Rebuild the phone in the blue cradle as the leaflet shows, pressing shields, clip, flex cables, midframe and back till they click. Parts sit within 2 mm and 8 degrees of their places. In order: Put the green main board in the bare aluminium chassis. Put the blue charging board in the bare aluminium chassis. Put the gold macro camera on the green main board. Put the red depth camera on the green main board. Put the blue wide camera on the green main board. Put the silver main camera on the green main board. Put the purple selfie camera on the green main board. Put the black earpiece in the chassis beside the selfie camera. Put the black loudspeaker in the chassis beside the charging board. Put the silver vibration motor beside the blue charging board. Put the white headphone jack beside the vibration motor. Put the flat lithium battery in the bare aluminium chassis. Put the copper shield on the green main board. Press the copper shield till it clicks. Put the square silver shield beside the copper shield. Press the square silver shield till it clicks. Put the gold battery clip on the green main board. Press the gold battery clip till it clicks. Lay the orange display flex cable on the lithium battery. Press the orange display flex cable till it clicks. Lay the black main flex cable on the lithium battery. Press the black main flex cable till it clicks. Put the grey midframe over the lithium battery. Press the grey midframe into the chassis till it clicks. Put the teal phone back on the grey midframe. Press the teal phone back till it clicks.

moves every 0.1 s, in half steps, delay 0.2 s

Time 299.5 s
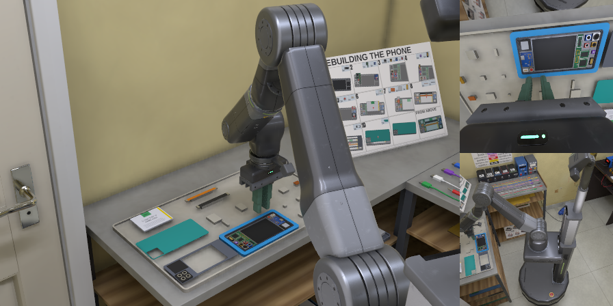C529 R521711556500600500424500436019e529582496

R396498492500500500540
R397498490500500500535
R397498488
R397498490
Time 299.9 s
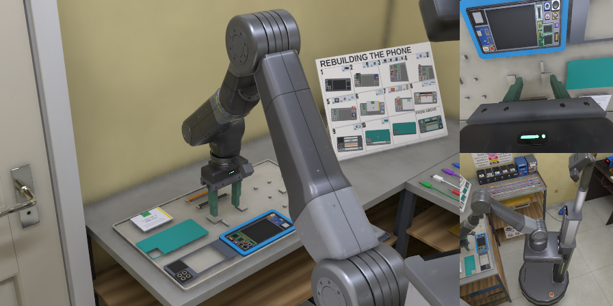C529 R498711554501600500423501436076e517585493

R397500490499500502500
R398500491
R400500492
R407502490
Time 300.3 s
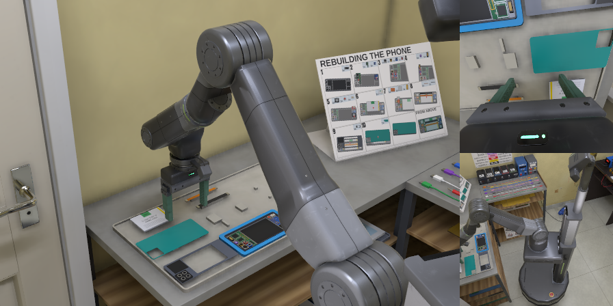C529 R475711552500600500423500436092e505590491

R433506491500502500500
R461506496
R484504498
hold
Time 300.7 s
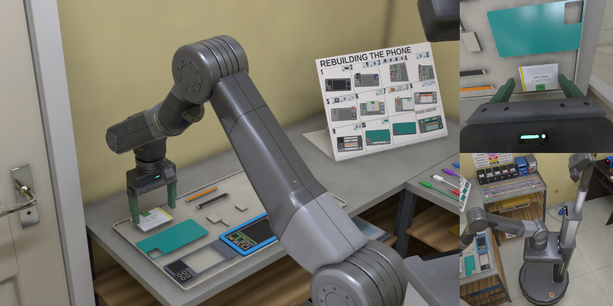C529 R460713551501600500422501437092e497595489

hold
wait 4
R506498500
hold
hold
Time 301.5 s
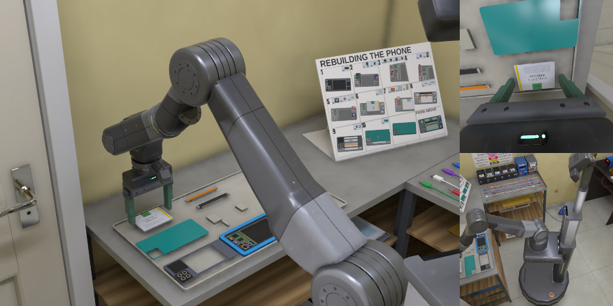C529 R459713551501600500422500437092e497596489

hold
R505500498499498502500
R508502497499496502500
R507506498
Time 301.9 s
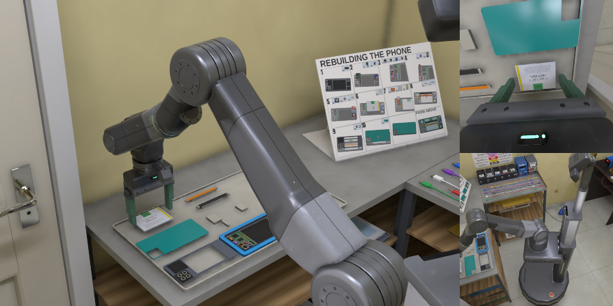C529 R460713551500600500423500436092e497596490

R504508500
R503508499
R503506499
hold
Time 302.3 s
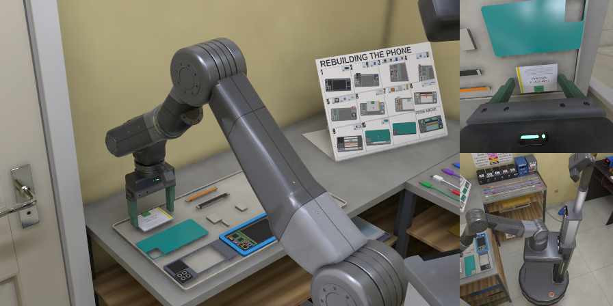C529 R460715551500600500423499436092e497596490

hold
R501498498502500501488
hold
R503498499500500500500
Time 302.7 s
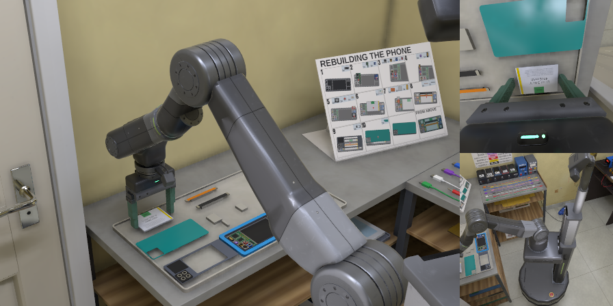C529 R460715551500600500423500436092e497596490

hold
hold
hold
hold
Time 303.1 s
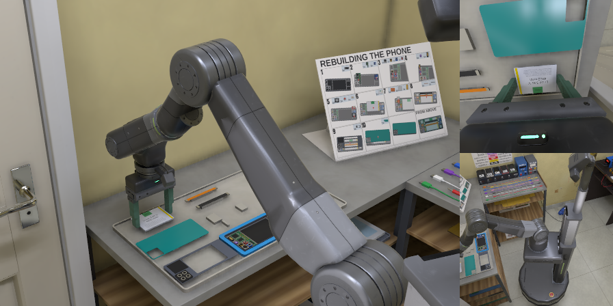C529 R460715551500600500423500436083e497596490

hold
R503494499
R505486498
R517480496
R534480494
R564482490
R591486486
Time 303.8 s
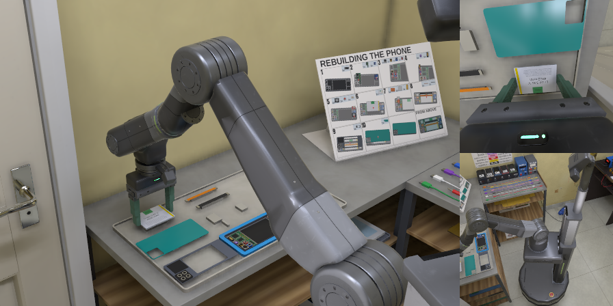C529 R462713550500600500423500436083e498595490

R607490483
R612494483
R612498483
R612498483
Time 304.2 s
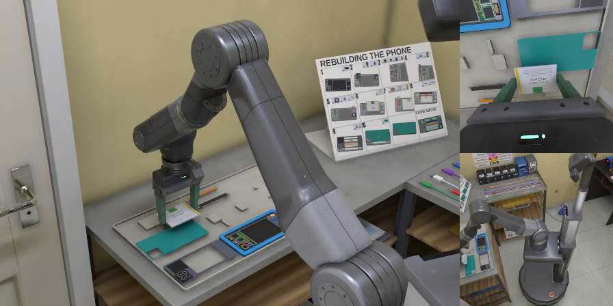C529 R479711548499600500423500436083e508586489

R612498483
R612500483
R607504483
R601508483
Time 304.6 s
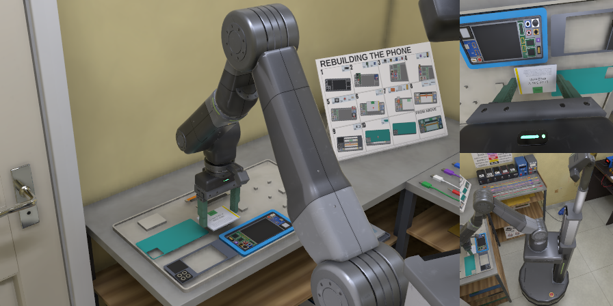C529 R507711545499600500423499436083e523578489

R573514488
R544516491
R519512496
hold
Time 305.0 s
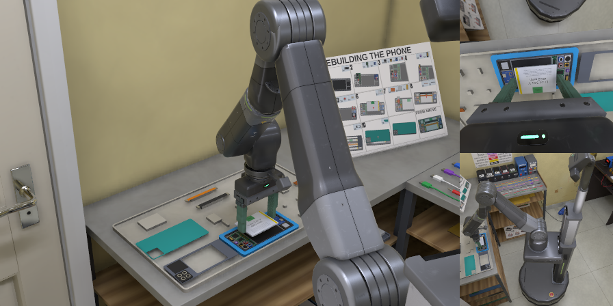C529 R524713542499600500423499436083e530577491

R501498498
hold
hold
hold
hold
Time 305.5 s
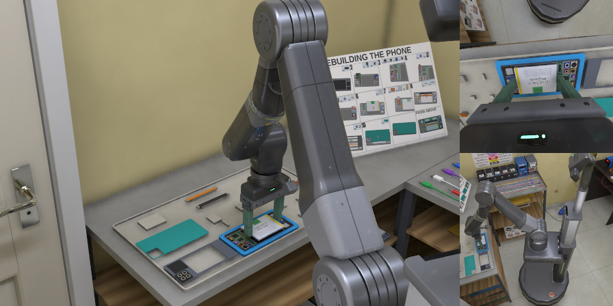C529 R527714542500600500423500436083e531578492

hold
R499500497
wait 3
R498502499
R498506499
R499506497
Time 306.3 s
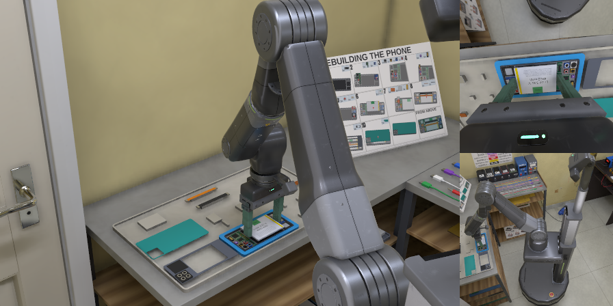C529 R527715542500600500423500436083e530578492

R501506498500500500506
hold
hold
hold
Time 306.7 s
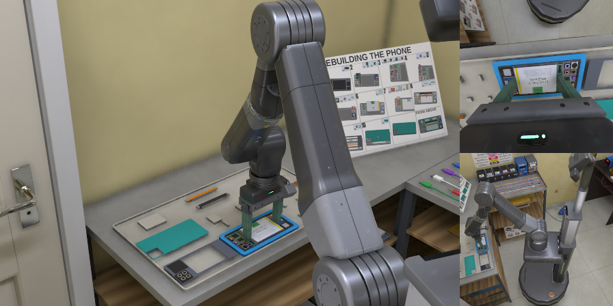C529 R526716542500600500423500436083e530579493

hold
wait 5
R501494498
R502488501
R507482509
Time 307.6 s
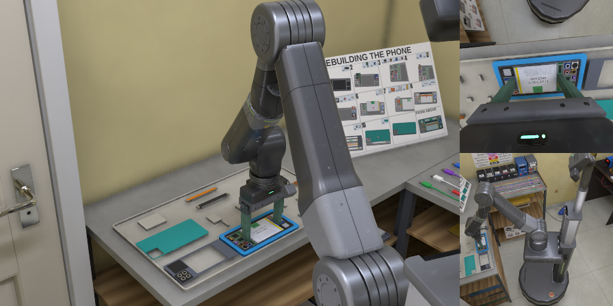C529 R526716542500600500423500436089e530579493

R514480525500500500460
R526482549500500500460
R537486570500500500460
R543492583
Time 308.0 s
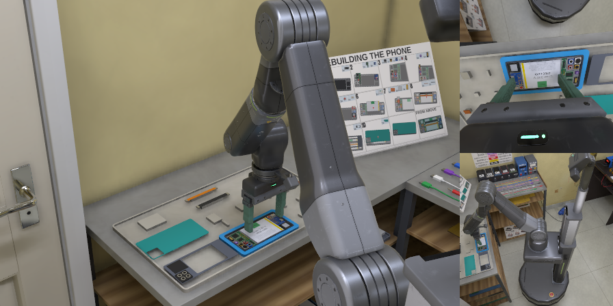C529 R529712548500600500423500436089e533578494

R544496586501500498460
R544498586503500499468
R544498586
R546498586
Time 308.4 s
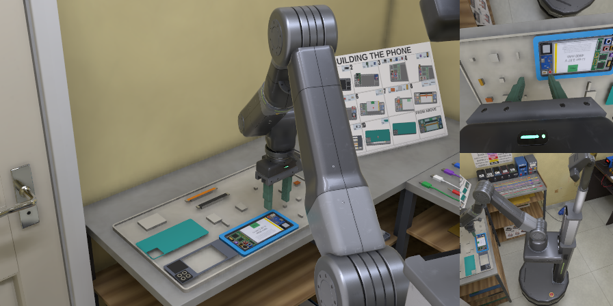C529 R539711567500600500423500436049e538585503

R544500586500500500500
R543502583
R540504575
R530506555
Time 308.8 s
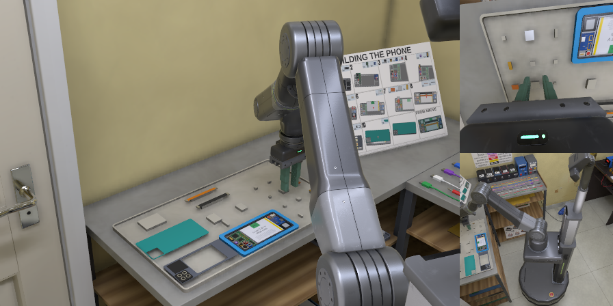C529 R547711584500600499423499436025e543593511

R517508532
R507504516
hold
hold
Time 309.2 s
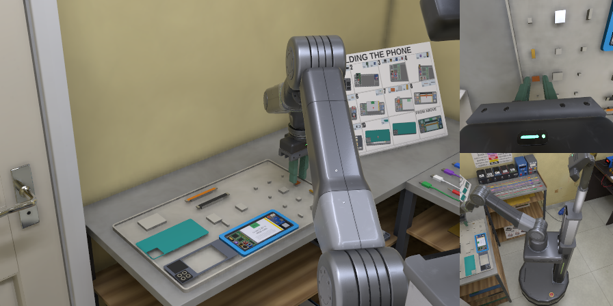C529 R553713595500600500423500436025e546602518

hold
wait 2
R499506497
R497514497
R497512497
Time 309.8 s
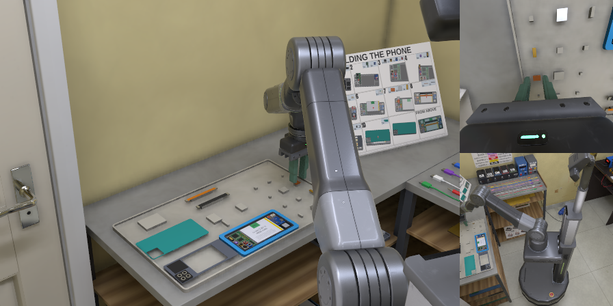C529 R553714595500600500423500436025e546603518

R499506497
R501502498
hold
R501498498500500500489
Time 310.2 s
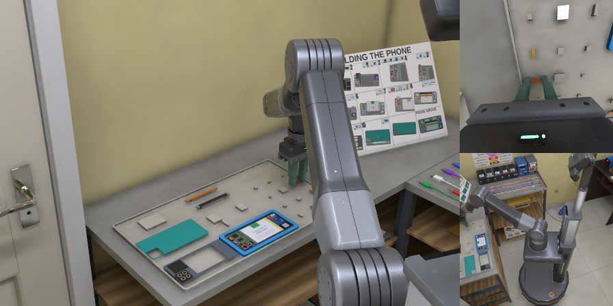C529 R553716595500600500423500436025e546603519

R499498497
hold
hold
hold
hold
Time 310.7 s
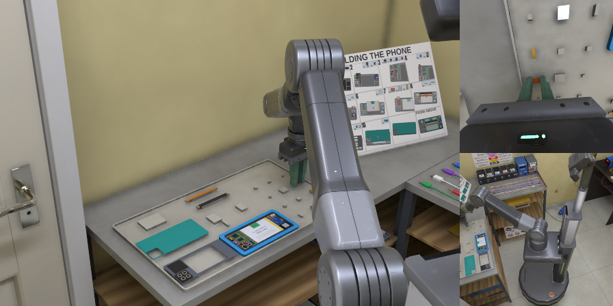C529 R553716595500600500423500436016e546604519

R501492498
R499486497
R492480486
R483480472
R468482449
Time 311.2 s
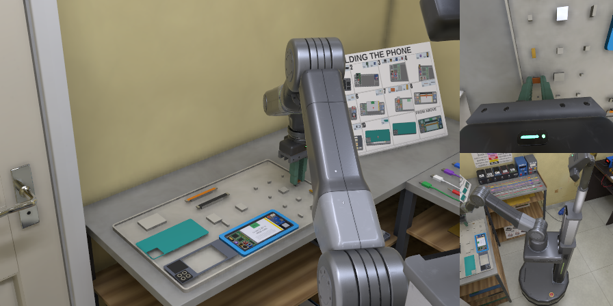C529 R552714594500600500423500436016e546602518

R455486427
R447492415
R444496412
R444498412
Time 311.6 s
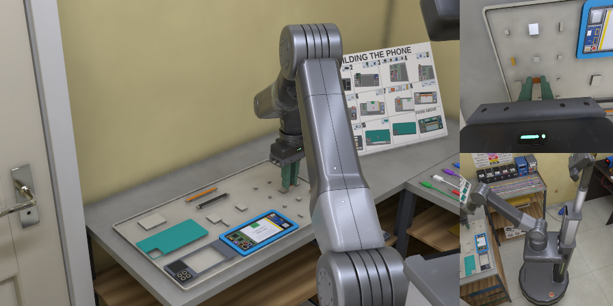C529 R545711582500600500423500436016e543594512

R445498410
R445498410
R447498411
R447500411
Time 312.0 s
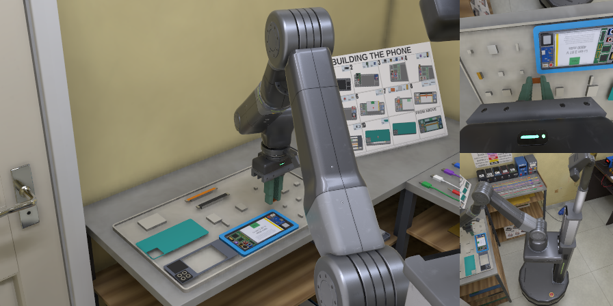C529 R531711560500600500423500436016e534583499

R446502413
R447504415
R451508421
R464514439
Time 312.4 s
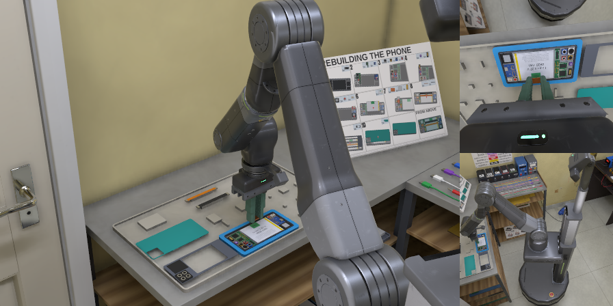C529 R519712541500600500423500436016e527577489

R478516464
R491510484
hold
hold
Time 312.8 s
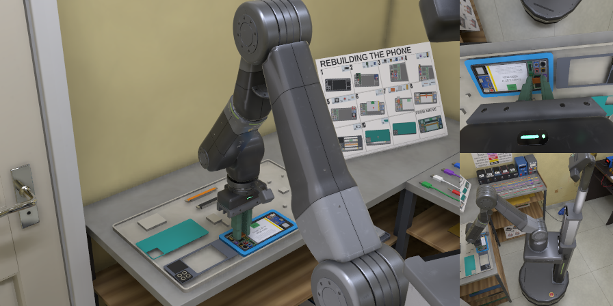C529 R514715532500600500423500436016e523576486

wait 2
R501502498
R501504498500498500500
R501504498
R501504498502500501506
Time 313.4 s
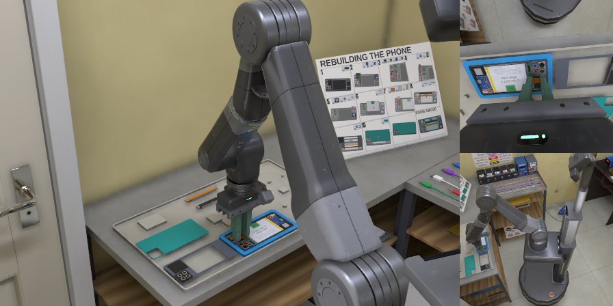C529 R514715532500600500424500436016e522577486

hold
R501500498500500500500
hold
hold
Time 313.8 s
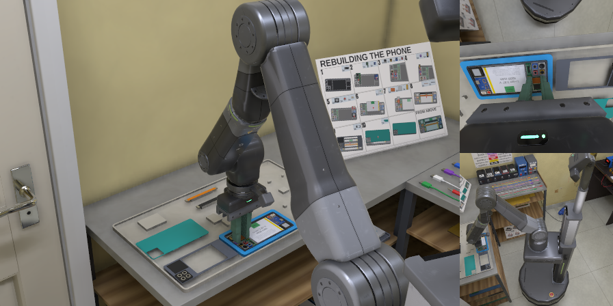C529 R514716532500600500424500435022e522577487

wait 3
R501494498
R501490498
hold
hold
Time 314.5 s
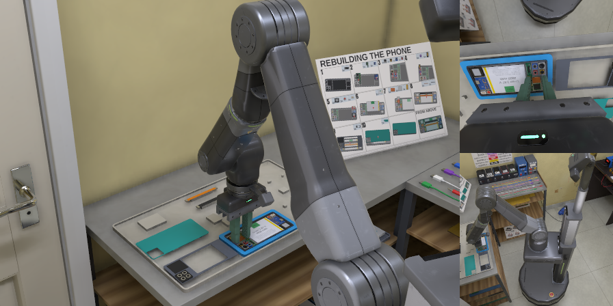C529 R513715532500600500424500435022e522576486

R501498498500500500478
hold
hold
hold
hold
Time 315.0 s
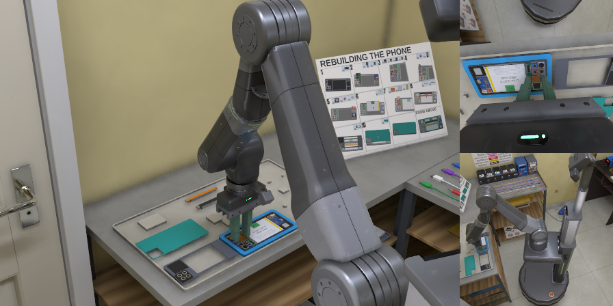C529 R513715532500600500424500435001e523576486

hold
R501500498
R501504498
R503508499
R503510499
